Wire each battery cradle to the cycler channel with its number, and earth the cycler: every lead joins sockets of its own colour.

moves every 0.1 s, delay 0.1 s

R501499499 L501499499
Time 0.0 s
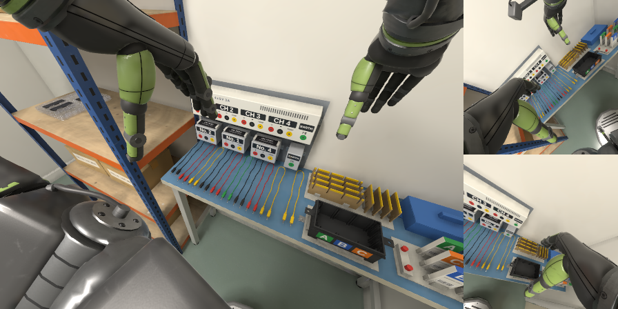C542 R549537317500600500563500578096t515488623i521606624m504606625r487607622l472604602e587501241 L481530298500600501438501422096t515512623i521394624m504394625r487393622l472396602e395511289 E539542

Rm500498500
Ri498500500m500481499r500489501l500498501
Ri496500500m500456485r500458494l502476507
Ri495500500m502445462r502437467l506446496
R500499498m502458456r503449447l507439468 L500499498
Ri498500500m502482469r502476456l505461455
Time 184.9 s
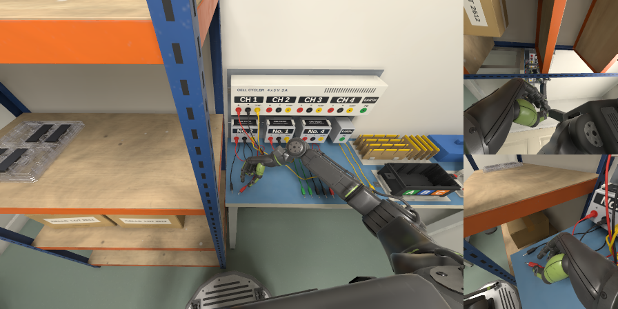C549 R512641342459576449428507569007t515531624i516563625m507543574r490540566l478539559e592603288 L444640235575434504492485401010t515466625i521441626m504441626r487440622l472438609e433609175 E491549

hold
hold
R497502496500501500500
R494505493500502500500
R495508494
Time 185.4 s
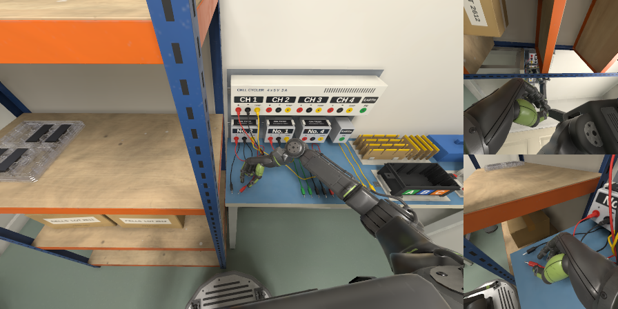C549 R512642342460577450428507569007t515531624i516563625m507543574r490540566l478539559e592603288 L444640235575434504492485401010t515466625i521441626m504441626r487440622l472438609e433609175 E491549

R498510498
R500511500
R500509500
hold
hold
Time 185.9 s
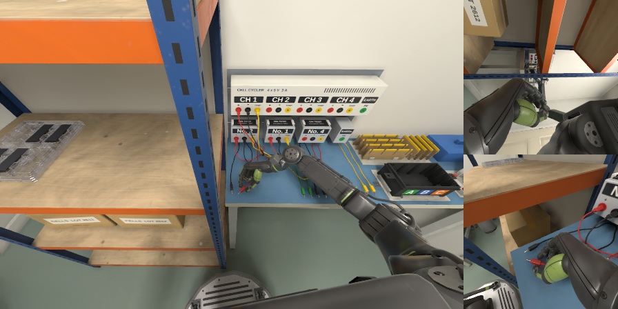C549 R511647340459576450429507570007t515531624i516563625m507543574r490540566l478539559e591605287 L444640235575434504492485401010t515466625i521441626m504441626r487440622l472438609e433609175 E491549

R501501500
Ri499501500
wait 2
Rt500503501i500497501
hold
R501501500t500504500i500496500
Rt500506500i501493500
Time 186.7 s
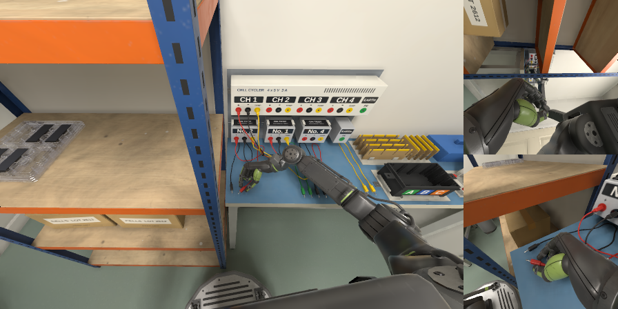C549 R510647341459576451429506570004t515533625i516561626m507543574r490540566l478539559e591605287 L444640236575434504492485401010t515466625i521441626m504441626r487440622l472438609e433609175 E491549

Rt500506500i501493500
Rt500503499i501495498
Rt501510496i502488495m500500498r500501498l501500499
Rt502517492i503481491m500500497r500500497l501500497
Rt502520492i503480491m500500497
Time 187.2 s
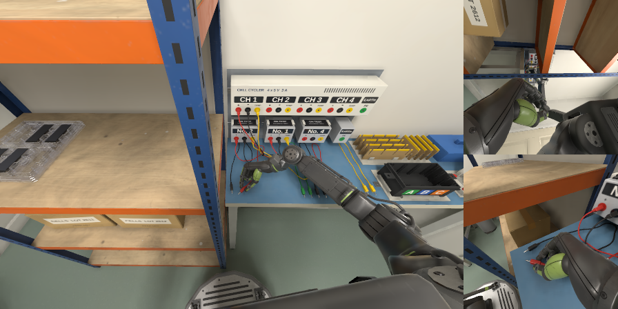C549 R511647341459577451429506570000t515536625i516557626m507543573r490540566l479539559e591605286 L444640235575434504492485401010t515466625i521441626m504441626r487440622l472438609e433609175 E491549

Rt502521492i503480491m500500497r500500497l501500497
Rm500500497r500500497l501500498
Rm500500497l500500498
Rt503517494i497482492m500500497r500500497l500500498
Rt505518493i495480491m500500497l500500498
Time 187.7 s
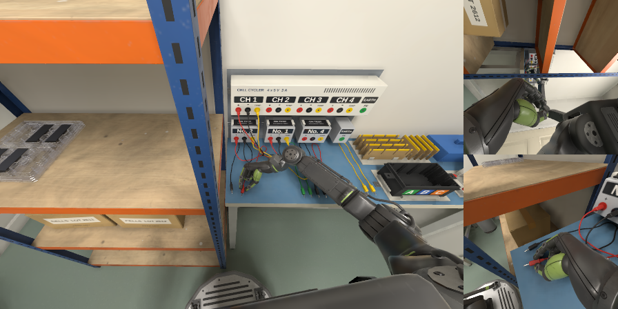C549 R511647340459576450428507570000t513538624i525555626m507544568r491540561l479539555e591605287 L444640236575434504492485401010t515466625i521441626m504441626r487440622l472438609e433609175 E491549

R500500501t503509497i496488495m500500499r500500499l500500499
Rt501500500i502499500m500500502r500500502l500500501
R501500501t502498500i504501500r500500502
Rt502496500i504503500
Rt502494500i500506499m500500502r500500502l500500502
